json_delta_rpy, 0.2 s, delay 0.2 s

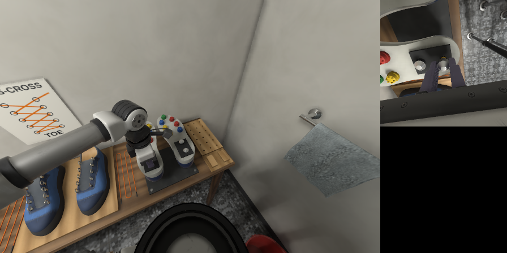R 505 157 191, 0 0 -100, -87 -49 0, 21. Base. Camera 251 2 640, 70 1 -72, 2 -100 0

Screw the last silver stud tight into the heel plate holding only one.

{"arm": {"position": {"x": 0.0, "y": 0.2, "z": -4.5}, "grip": 0.00}}
